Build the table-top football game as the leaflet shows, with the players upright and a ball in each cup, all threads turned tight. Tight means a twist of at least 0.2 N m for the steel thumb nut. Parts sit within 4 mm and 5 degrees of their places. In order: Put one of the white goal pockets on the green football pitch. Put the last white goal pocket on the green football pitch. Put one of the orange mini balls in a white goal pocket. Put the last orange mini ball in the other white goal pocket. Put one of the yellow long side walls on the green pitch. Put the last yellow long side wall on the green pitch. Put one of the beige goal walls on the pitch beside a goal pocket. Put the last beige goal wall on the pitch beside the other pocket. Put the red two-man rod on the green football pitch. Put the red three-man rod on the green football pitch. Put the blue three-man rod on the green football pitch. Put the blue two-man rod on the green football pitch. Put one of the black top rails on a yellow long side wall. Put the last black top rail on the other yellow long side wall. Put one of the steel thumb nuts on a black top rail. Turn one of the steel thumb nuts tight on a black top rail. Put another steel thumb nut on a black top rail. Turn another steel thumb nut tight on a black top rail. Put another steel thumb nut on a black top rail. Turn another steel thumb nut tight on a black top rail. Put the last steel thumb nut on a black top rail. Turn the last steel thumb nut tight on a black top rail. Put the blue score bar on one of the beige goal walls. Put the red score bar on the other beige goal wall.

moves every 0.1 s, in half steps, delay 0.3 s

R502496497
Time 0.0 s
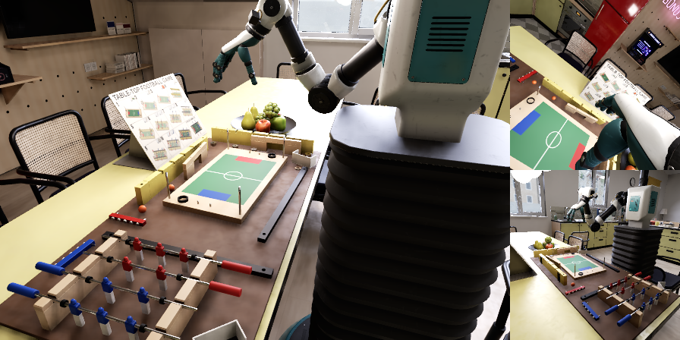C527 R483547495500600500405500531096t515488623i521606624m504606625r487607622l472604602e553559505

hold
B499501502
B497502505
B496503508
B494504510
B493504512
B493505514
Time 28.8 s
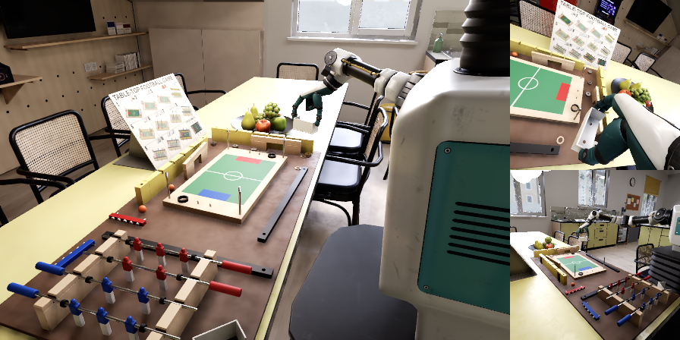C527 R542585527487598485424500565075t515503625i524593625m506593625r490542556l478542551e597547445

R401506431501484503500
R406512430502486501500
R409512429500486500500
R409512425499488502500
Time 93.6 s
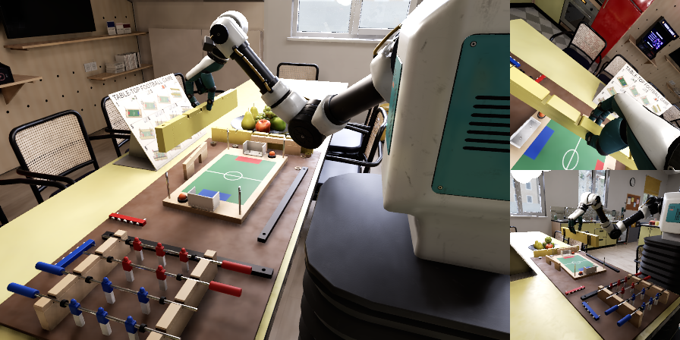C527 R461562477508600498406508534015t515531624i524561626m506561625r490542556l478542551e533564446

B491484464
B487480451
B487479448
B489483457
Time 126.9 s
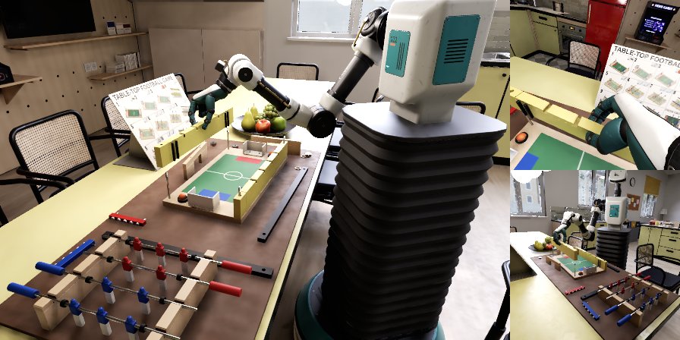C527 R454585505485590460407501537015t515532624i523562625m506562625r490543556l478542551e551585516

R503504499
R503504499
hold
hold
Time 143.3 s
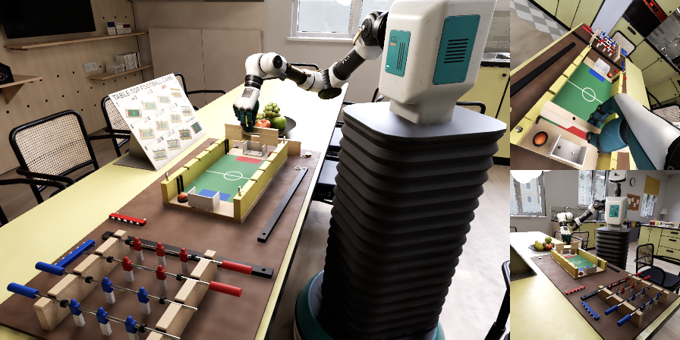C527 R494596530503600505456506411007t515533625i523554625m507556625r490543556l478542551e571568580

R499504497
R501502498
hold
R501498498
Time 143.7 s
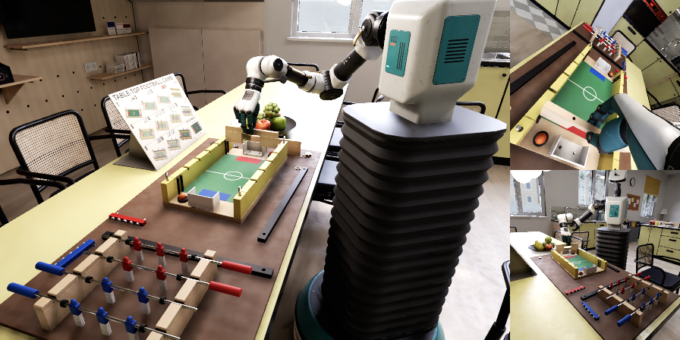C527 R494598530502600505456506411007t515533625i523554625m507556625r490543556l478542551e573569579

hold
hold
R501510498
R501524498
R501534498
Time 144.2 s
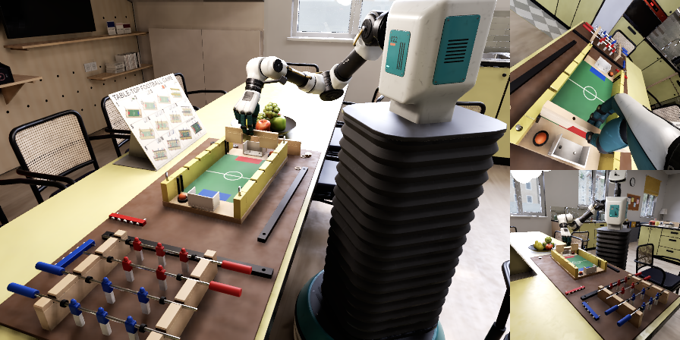C527 R494599530502600506456506411007t515533625i523554625m507556625r490543556l478542551e573569579

R501536498
R501536498
R501532498m499497499
R502524497
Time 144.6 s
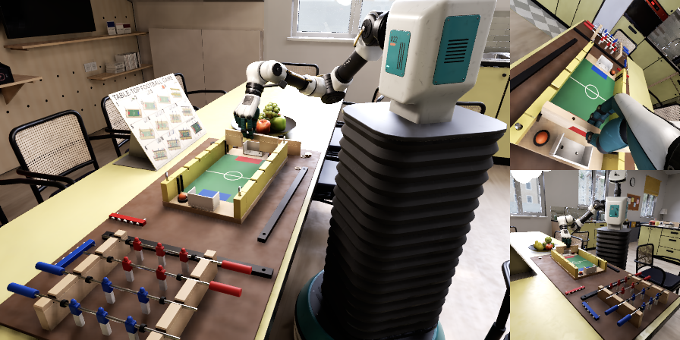C527 R494603530502600506456506411007t515533625i523554625m507556625r490543556l478542551e574572577

R501516498
hold
R501500498
hold
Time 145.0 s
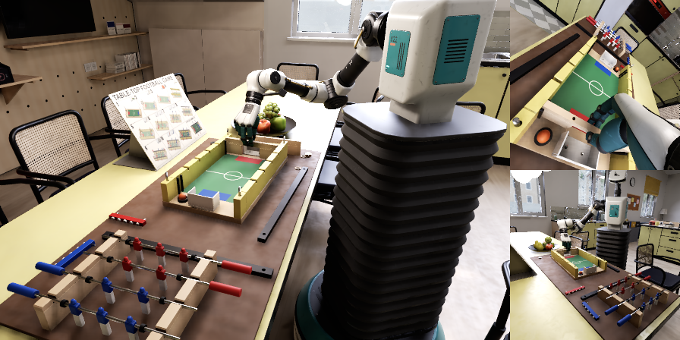C527 R494611530502600506456506411007t515533625i523554625m506557625r490543556l478542551e576576573

hold
Rt502509497i499494497m500498499
Rt501503499i500498499m500499499
Rt500499500i500501500m500501500
Rt500497500i500503500m500503500
Rt500495500i500505500m500505500
Rt500490500i500514500m500511500r500498504l500499504
Rt500495500i500511500l500499503
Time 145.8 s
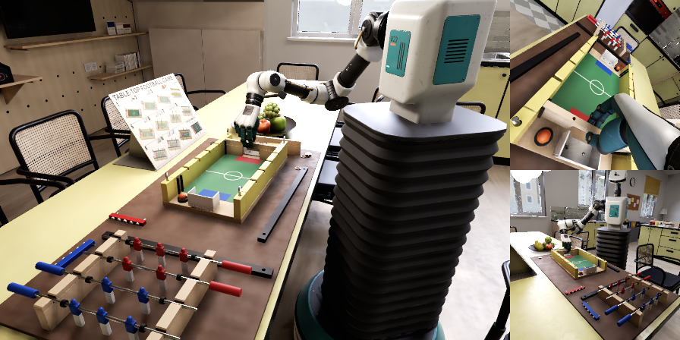C527 R494612530502600506456506411009t515532624i524555625m506557625r490543556l478542551e576577572

Rt500499500m500506500r500498507l501498505
Rl501500503
Rr500500504l500500503
R501494498r500500502l500500503
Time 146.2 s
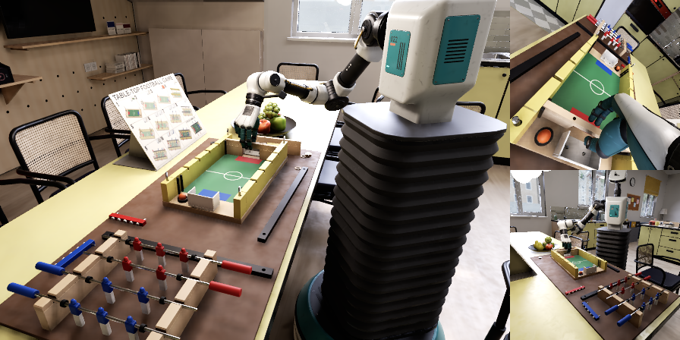C527 R494612530502600506456506411025t515524625i524564625m506565625r490542558l478541553e576577572

R501482498r500500502l500500502
R501468498r500500502
R501462498l501500501
R501464498
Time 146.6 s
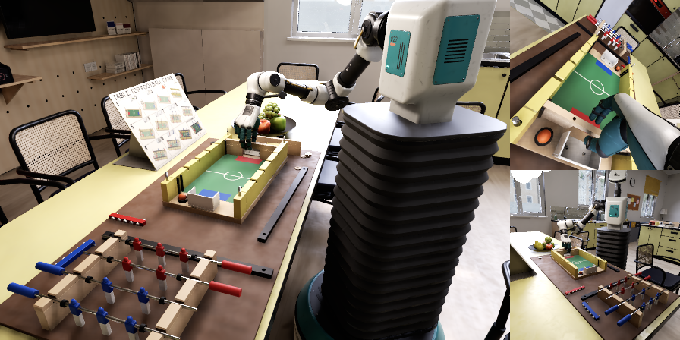C527 R494612530502600506456506411028t515525625i524568625m506569625r490540564l478540557e576577572

R499476497
Rl500499501
hold
hold
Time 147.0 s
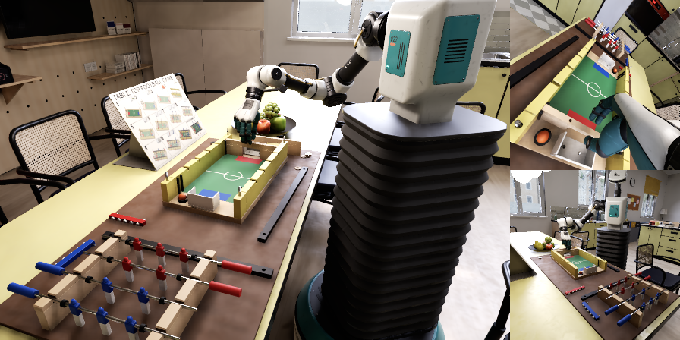C527 R494606530502600506456506411028t515525625i524568625m506569625r490540566l479540559e575573576

R508482502497494496500
R516464509497488494500
R524444515493484492500
R527436517492482489500
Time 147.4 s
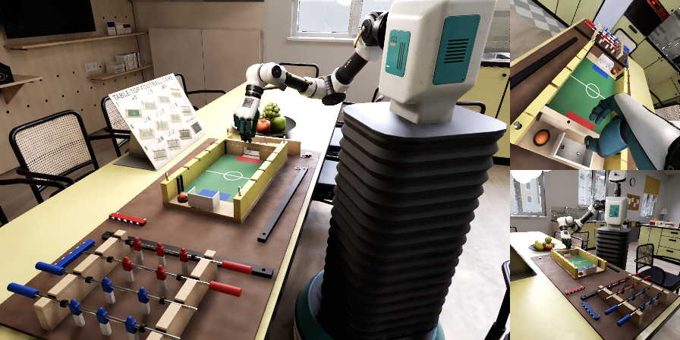C527 R494604530502600506456506411028t515525625i524568625m506569625r490540566l479539560e574573576

R524440515492482489500
R517454510493486492500
R510474503
hold
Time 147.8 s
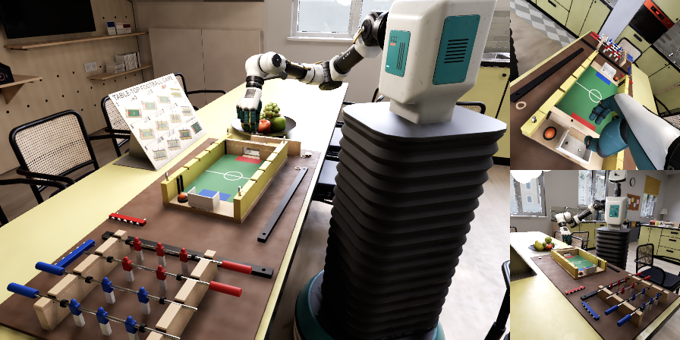C527 R498595533507600502465505406028t515525625i524568625m506569625r490540566l479539560e572558588

hold
hold
B500500495
B500501481
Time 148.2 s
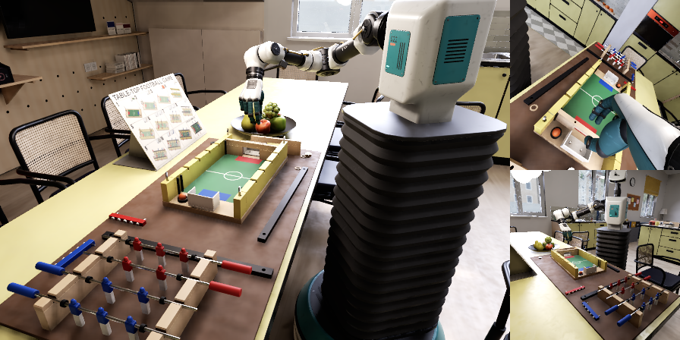C527 R501589535511599500471503404028t515525625i524568625m506569625r490540566l479539560e571549593

B501501463
B501501450
B500501447
B500501456
B500501473
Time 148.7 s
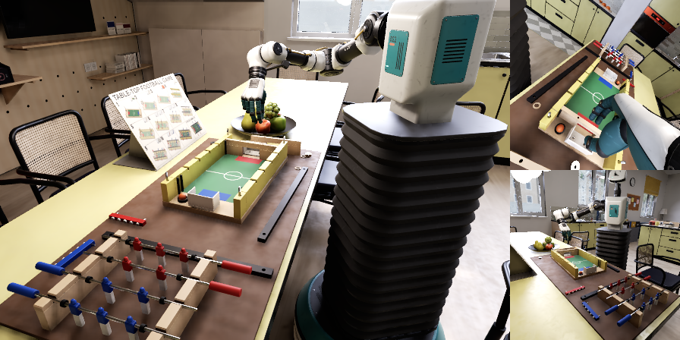C527 R503590540511599499466503406028t515525625i524568625m506569625r490540566l479539560e577549594

hold
hold
hold
hold
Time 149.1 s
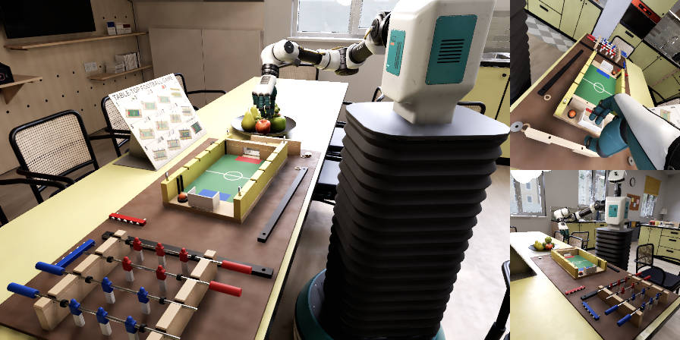C527 R512589552510599498455503411028t515525625i524568625m506569625r490540566l479539560e592549597

hold
R501496498
hold
hold
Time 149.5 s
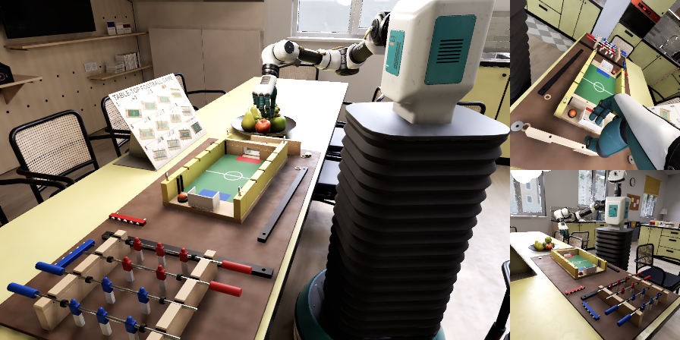C527 R512590552511599498455503411028t515525625i524568625m506569625r490540566l479539560e592549597

hold
R508516502497494496500
R518536508495486493500
R526562510492480489500
R528574511491480488500
R521568507493484492500
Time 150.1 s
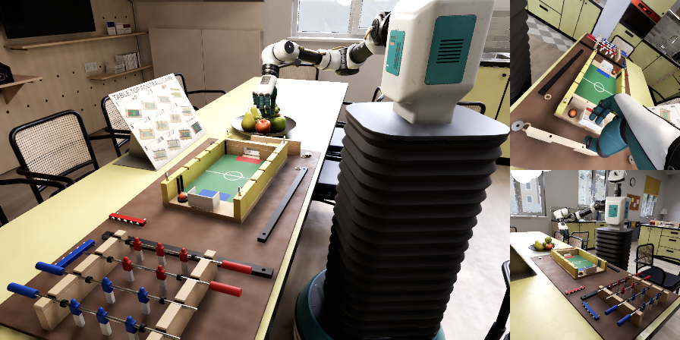C527 R512590552511599498455503411028t515525625i524568625m506569625r490540566l479539560e592549597

R511550504497492496500
R504526500
hold
hold
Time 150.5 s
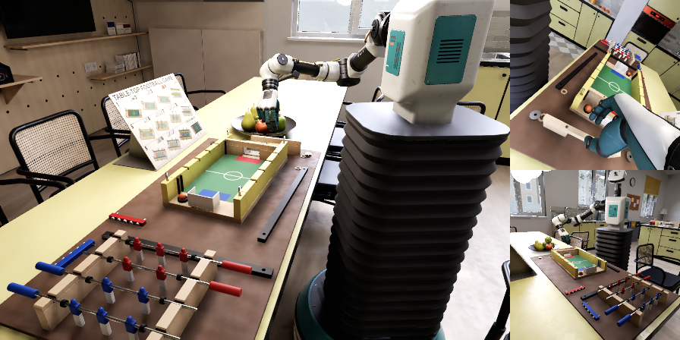C527 R518603555519598494467500406028t515525625i524568625m506569625r490540566l479539560e592560591

hold
R501514498
R499532497
R499542497
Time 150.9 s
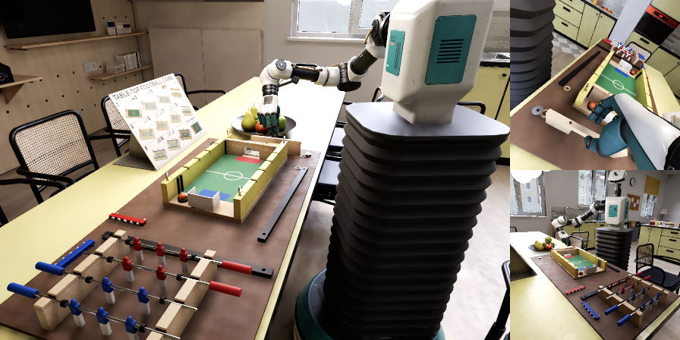C527 R518608555519598494469500405028t515525625i524568625m506569625r490540566l479539560e593562589

R499536497
R501522498
hold
hold
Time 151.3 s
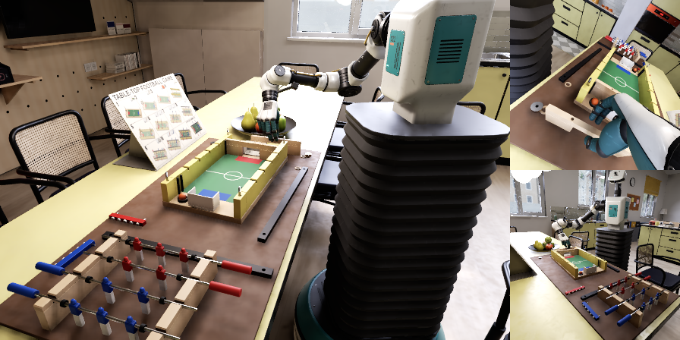C527 R518615555520598494469500405028t515525625i524568625m506569625r490540566l479539560e593567586

Rt500506500i500496500m500495500
hold
Rt500506500i500496500m500495500
Rt500505500i500496500m500495500
Rt500505500i500496500m500495500
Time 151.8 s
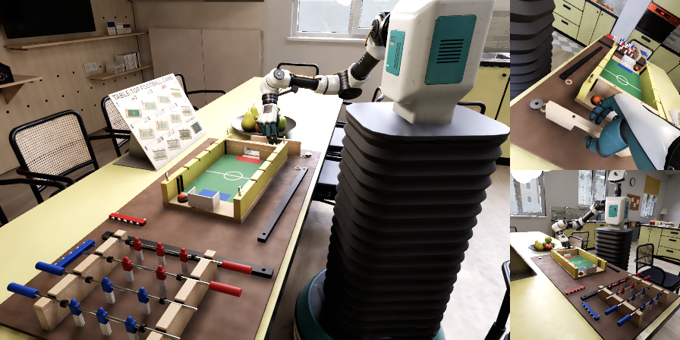C527 R518617555519598494469500405026t515526625i524567625m506568625r490540566l479539560e593569584

Rt500505500i500496500m500495500
Rt500505500i500496500m500495500
Rt500500499i500496500m500500499
Rt500500499i500495500m500500499
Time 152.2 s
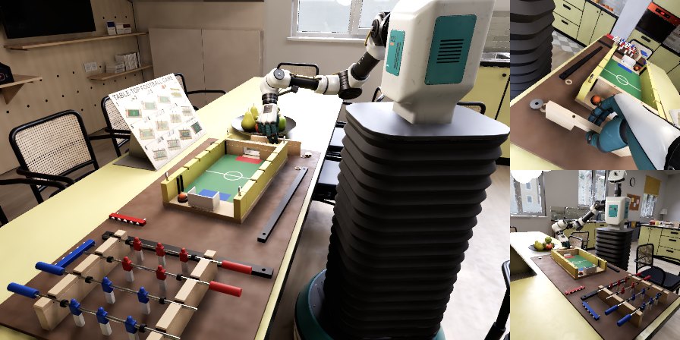C527 R518617555519598494469500405014t515533625i524563625m506561625r490540566l479539560e593569584

Rt501507498i500499500m500497499
Rt501513497i499498499m500494499r500500498l500500498
Rt501516496i499497498m500493498r500500497l501500497
R501494498i499495498
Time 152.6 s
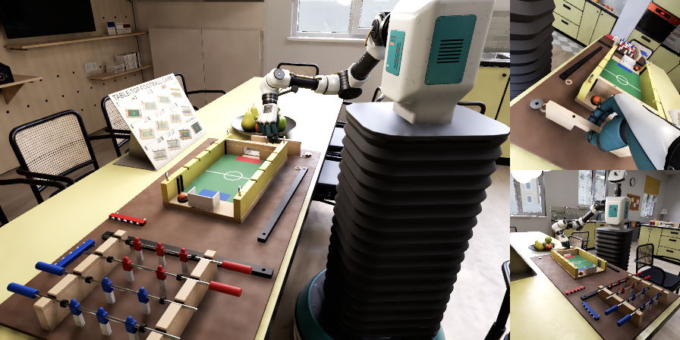C527 R518617555519598494469500405010t515533625i524558626m506559625r490540566l479539560e593569584

R501482498t501513496i499494498r500500497l501501497
R501468498r500500497
R501460498m499492496l500500498
R501462498r500500497l500500498
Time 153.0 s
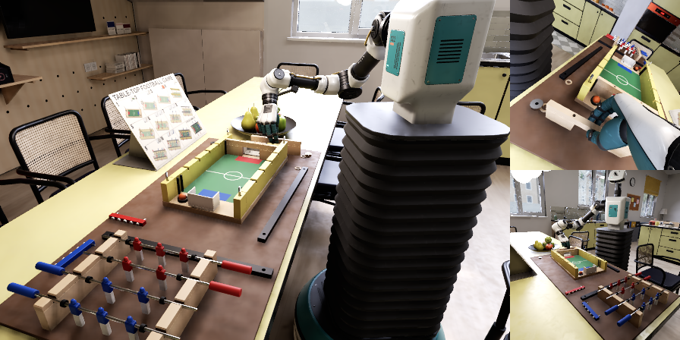C527 R518617555519598494469500405007t515537625i524559626m507559626r490540564l479539558e593569584

R501476498
Rr500501497l500501498
R501496498
hold
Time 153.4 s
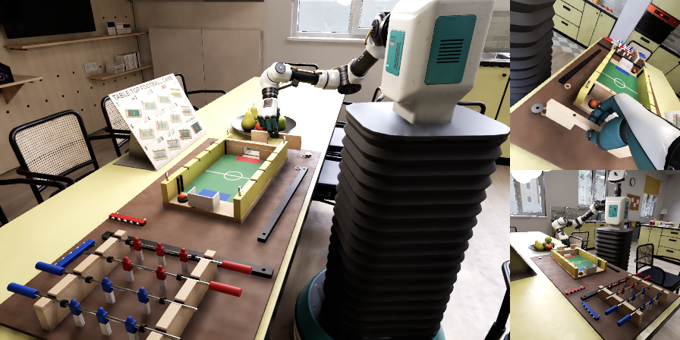C527 R518611555519598494469500405007t515537625i524559626m506558626r490540561l479540555e593564588

Rr500501498l500501498
R501486498
R501468498
R499442497r499502499
R499416497
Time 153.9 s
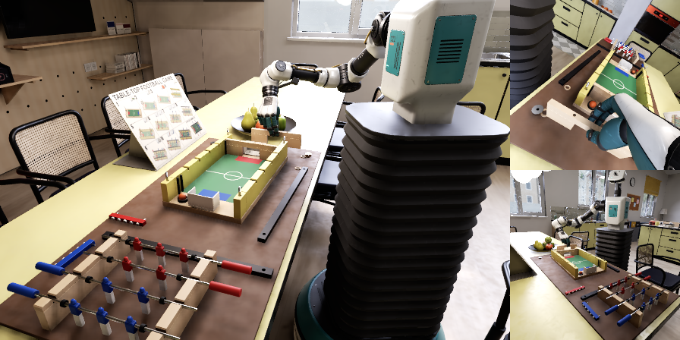C527 R518609555519598494469500405007t515536625i524559626m506558626r490541558l479541552e593563588

R501402498
R501396498
R502410497
R501428498
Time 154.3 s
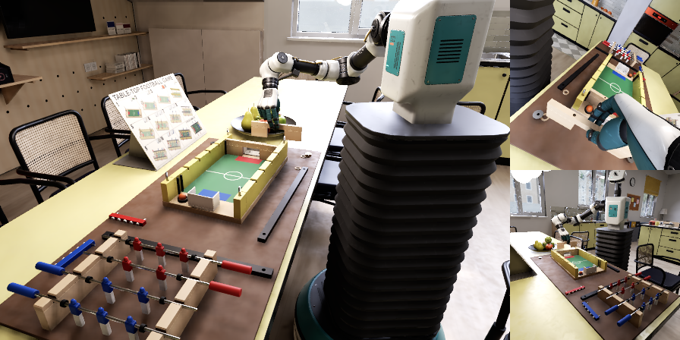C527 R518599555519598494469500405007t515536625i524559626m506558626r490543556l478541551e592555594

R499456497
R499478497
hold
R501498498
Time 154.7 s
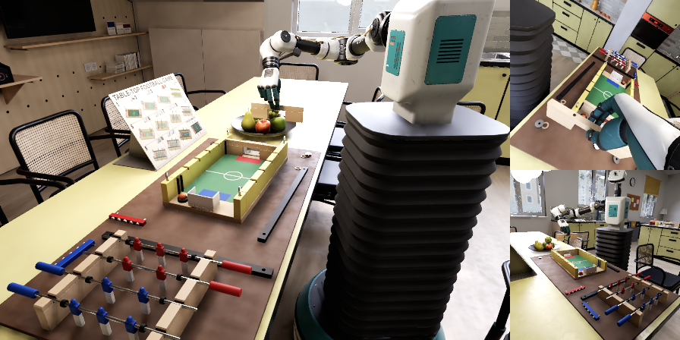C527 R518581555519598494469501405007t515536625i524559626m506558626r490543556l478541551e591538601

Rt500512496
B500500499
B502501491
B507502475
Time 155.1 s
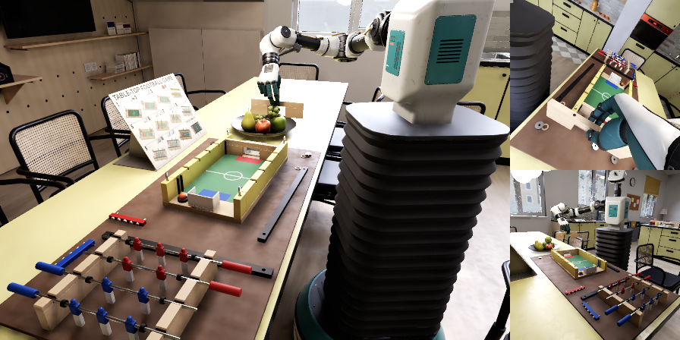C527 R518579555519598494469500405007t515536625i524559626m506558626r490543556l478541551e590537601

B512503457
B515503443
B517504434
B518504431
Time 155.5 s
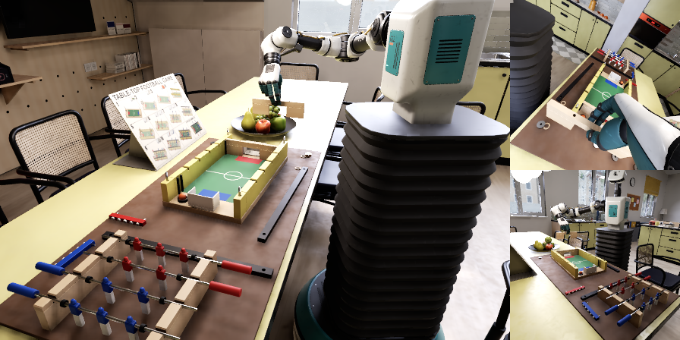C527 R520579557519598493466500406007t515536625i524559625m506558625r490543556l478541551e593537601

B517504435
B515503444
B511503457
B506502475
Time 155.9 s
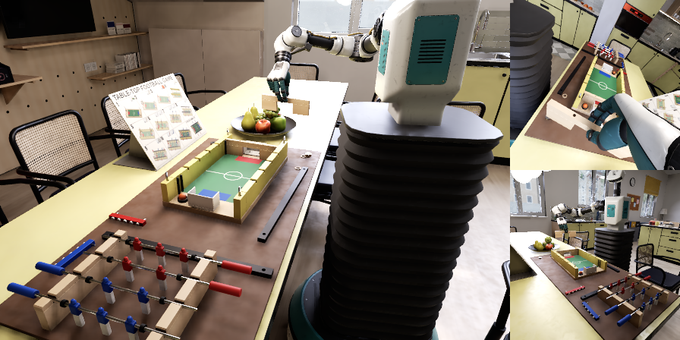C527 R529579571518598490450500414007t515536625i524559625m506558625r490543556l478541551e609537601

B502502491
B500506500
B500515501
B500524501
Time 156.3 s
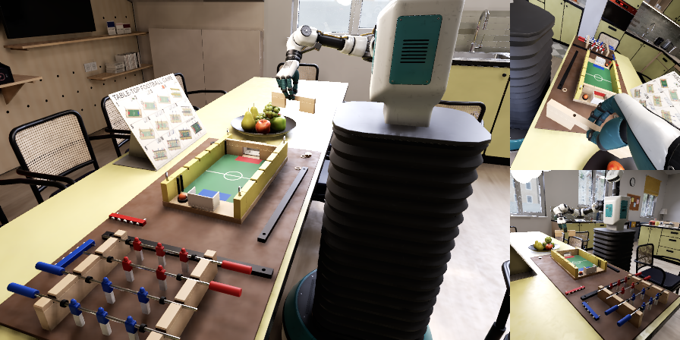C527 R536579579516598488439500421007t515536625i524559625m506558625r490543556l478541551e620536598

R496494491501500498500 B500533501
B500541501
B500547500
B500554500
